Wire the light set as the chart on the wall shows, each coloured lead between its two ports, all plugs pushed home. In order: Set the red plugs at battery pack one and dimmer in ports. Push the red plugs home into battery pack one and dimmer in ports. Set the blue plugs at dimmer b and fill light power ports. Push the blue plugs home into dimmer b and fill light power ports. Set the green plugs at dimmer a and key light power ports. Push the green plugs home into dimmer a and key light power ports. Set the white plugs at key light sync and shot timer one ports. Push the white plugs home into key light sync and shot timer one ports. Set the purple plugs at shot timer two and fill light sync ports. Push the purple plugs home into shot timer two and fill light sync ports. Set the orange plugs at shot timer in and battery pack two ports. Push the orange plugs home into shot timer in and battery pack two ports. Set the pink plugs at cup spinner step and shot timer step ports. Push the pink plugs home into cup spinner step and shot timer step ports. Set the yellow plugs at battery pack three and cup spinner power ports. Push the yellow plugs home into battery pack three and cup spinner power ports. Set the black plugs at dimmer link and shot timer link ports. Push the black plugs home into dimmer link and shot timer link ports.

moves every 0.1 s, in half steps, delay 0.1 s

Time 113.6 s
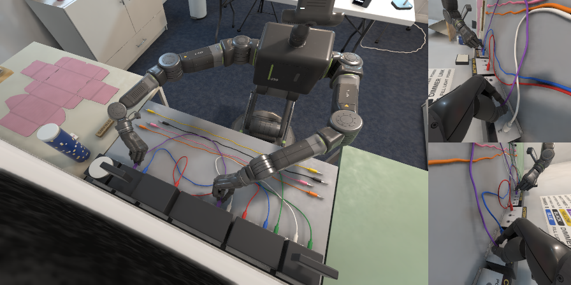C561 R411689333473575440591500459000t519538625i519553626m506544564r490541557l478541551e448646427 L499689293473575440591499458000t519466625i517449625m506456565r490459558l479460553e603641337

R496502491 L506502488
R498502495 L506500492t497491498m500500502r500500502
R498500495r499501499 L506500492
L505500491499500502500t499490497i501509497r500500501
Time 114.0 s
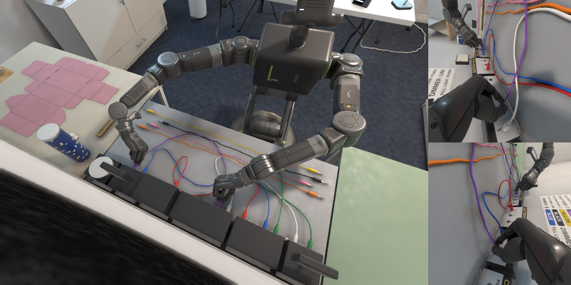C561 R412689333473575439591500459000t518537625i519553626m506545563r490542556l478542551e446646431 L499689293472575439591500458000t517464624i517447625m506456567r490458560l478460554e605639336

hold
Lt499488497i501512496m500500499r500500498
Ri501482493 Li502512496l500500499
R500498500t498510496i500488495m500499503r500499502l500499501 L506498496t499493497i501506497m500500501r499500500l500500501
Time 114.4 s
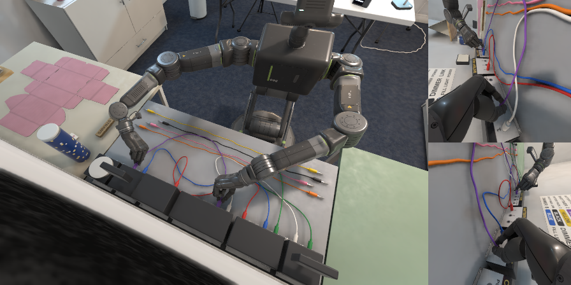C561 R412689333473575439591500459000t518537625i518553626m506545563r489543556l478542551e446646431 L499689293472575440591500458000t517464624i516447626m506456567r490458559l478460554e606640336

R505494507t498499499i499502499m500498507r500498506l501498505 L509494505t499501499i500496499m500500505r500500502l501501503e507480499
R506482514t498492500i498512500m500499507l500499505 L514480516t499508500i499490500m500500506r500501507l501501506
R511466523500502500500t499492500i498517500m500500506l501499507 L520460526500498500500t499509501i499490500m500500505
R523450534500506500500i498515498m500500506r500500502 L538444531500492500500i499492500r500502503l500500502
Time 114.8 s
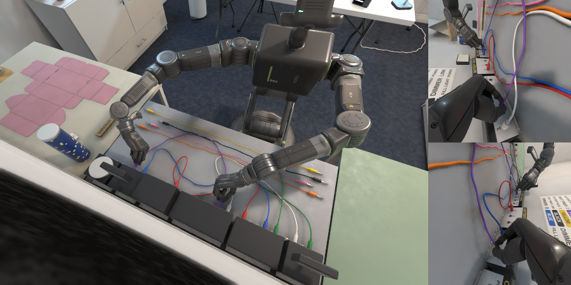C561 R412688334472574439591500458003t515532624i516558627m506543570r490541561l478540556e445645436 L501687295472575439591500459005t515468624i516440625m506456572r490459564l479461558e609633336

R532442539500510500500i499504499m500499503r500500502l501499503 L558442527500484500500i499497500m500500502r500500501l500500501
R540448536500518500500m500500502r500500502 L576452518500476500500r500500501e552420508
R546460528500526500500t500501500i500497500r500500502 L586466508500472500500e561448504
R548470524500530500500t500501500r500500502 L592476500502468501500e567470500
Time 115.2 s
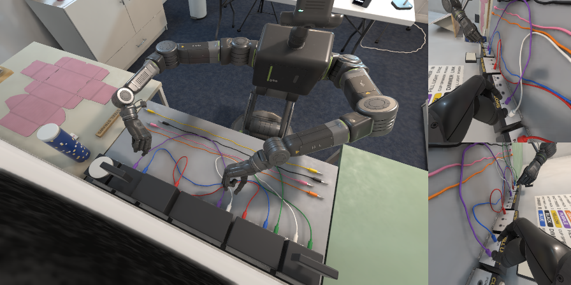C561 R418677343466574443586500449012t515528625i515567625m506543574r490540564l479539560e444642452 L514676299480574436596500471012t515472625i515435625m506456574r490460566l479461560e622617337

R548476524500530500500 L595480499502466501500
R548480524500530500500 L594480501500466500500t500499500
R548484524501530498500 L596486501501466498500
R546484524501530498500 L595484499500466500500
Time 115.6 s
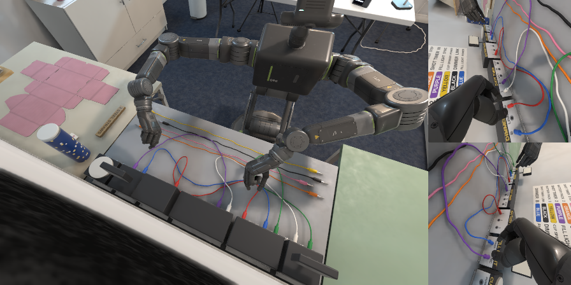C561 R428673348453574452572501431011t515529625i515566625m506543574r490540565l479539560e445642463 L535672299496574433600500495012t515472625i515435625m506456574r490460566l479461560e638613338

R546484524500530500500 L593486498500466500500e553488511
R546484524500532500500 L593486498501466498500e551484515
R545484523500532500500 L594486501501466498500e553488516
R543482522498530499500 L592484500500466500500e552488517
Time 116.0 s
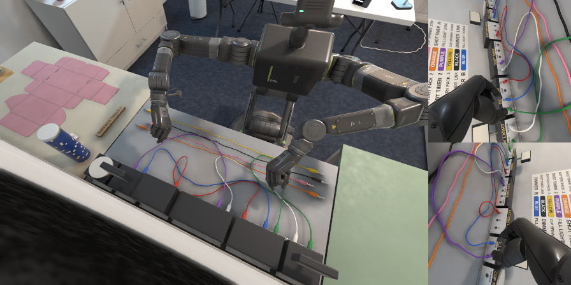C561 R437670354444574464555501416011t515529625i515566625m506543574r490540565l479539560e446642467 L556670299513574434598500520011t515471625i515435625m506456574r490460566l479461560e650611341

R538484522498526499500 L589486498500468500500e546486519
R531486518500522500500 L575486498501474498500e539494515
R527488514500518500500 L561488499501478498500e532498512
R522490509500514500500 L547492499501484498500e521496511
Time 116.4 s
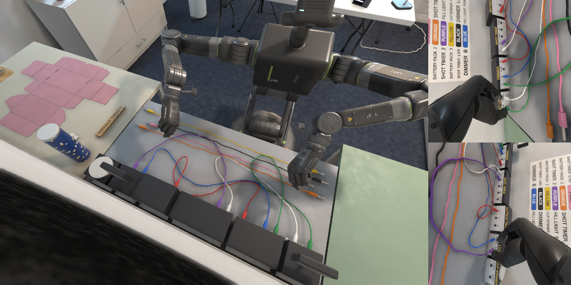C561 R444667358438574474538500408011t515529625i515566625m506543574r490540565l479539560e446642467 L574667299527574439591500541011t515471625i515435625m506456574r490460566l479461560e660610345

R516490508500510500500 L534492499500488500500
L518496500
R504496502500502500500 L506496501500498500500
hold
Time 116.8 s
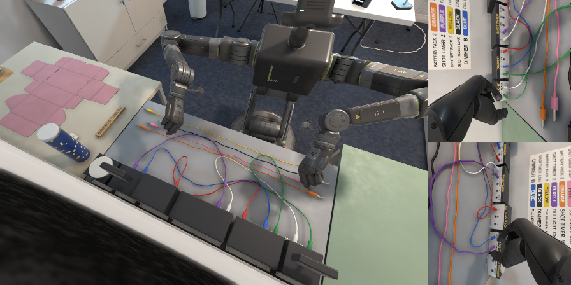C561 R447666360437574478533500405011t515529625i515566625m506543574r490540565l479539560e446642466 L580666299531574441588500547011t515471625i515435625m506456574r490460566l479461560e662609346

hold
hold
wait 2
R503500499 L503498499
hold
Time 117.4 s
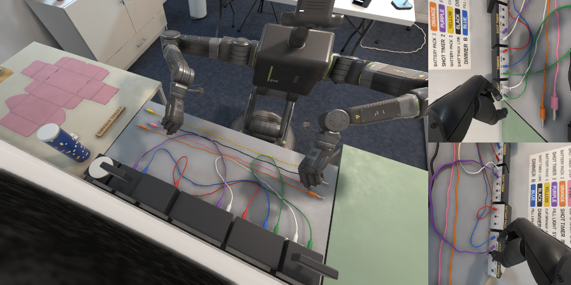C561 R447666359437574478532500405011t515529625i515566625m506543574r490540565l479539560e446642466 L580666299531574441588500547011t515471625i515435625m506456574r490460566l479461560e662609346

hold
R504496502
hold
B500497499
B499486495
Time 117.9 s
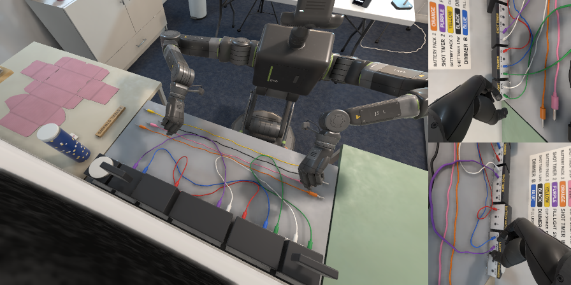C561 R447666359437574478532500405011t515529625i515566625m506543574r490540565l479539560e446642466 L579666299531575441588500547011t515471625i515435625m506456574r490460566l479461560e662609346

L499498502 B499472490
B498460486
B497451483
B497446481
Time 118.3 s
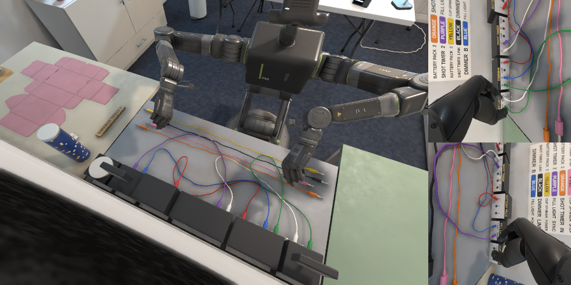C561 R428666371436574481528500404011t515529625i515566625m506543574r490540565l479539560e432642478 L558666305529575440590500543011t515471625i515435625m506456574r490460566l479461560e642609349

B497446481
B497452483
B497460486
B498471490
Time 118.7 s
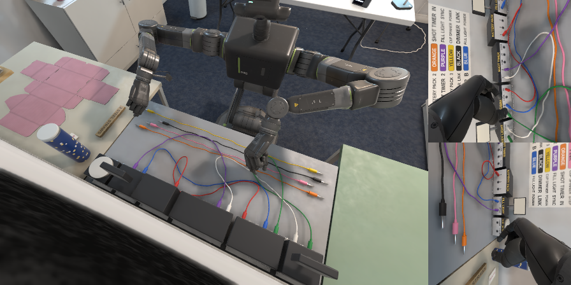C561 R404667388435575484523499403011t515529625i515566625m506543574r490540565l479539560e413642493 L530666315526574438592500539011t515471625i515435625m506456574r490460566l479461560e617609354

B499485494
R505496498502500501500
hold
R504496500
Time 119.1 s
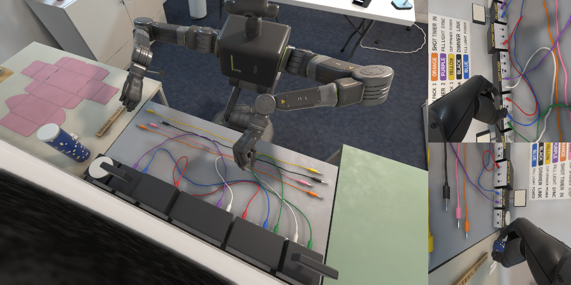C561 R401666391435574485523500403011t515529625i515566625m506543574r490540565l479539560e410641496 L526666317525575438593500538011t515471625i515435625m506456574r490460566l479461560e614610356

hold
hold
hold
hold
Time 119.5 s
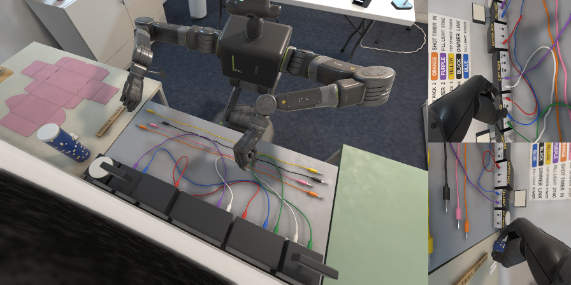C561 R400666391435575485522500403011t515529625i515566625m506543574r490540565l479539560e410641497 L526666317525574438593500538011t515471625i515435625m506456574r490460566l479461560e613609355

hold
R506502496500506500500 L521504495500494500500
R511508492500512500500 L539508490500486500500
R517512488500518500500 L560514483500478500500
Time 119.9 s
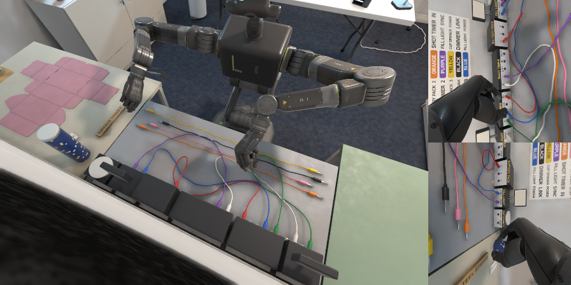C561 R401667390435575488518500402011t515529625i515566625m506543574r490540565l479539560e409641494 L530667316528574440591500542011t515471625i515435625m506456574r490460566l479461560e615610356

R520514483499524502500 L575518480500472500500
R521514481500528500500 L583518477500468500500e536510509
R523514480500530500500 L587516475500466500500
R522514482499530502500 L587514475500466500500
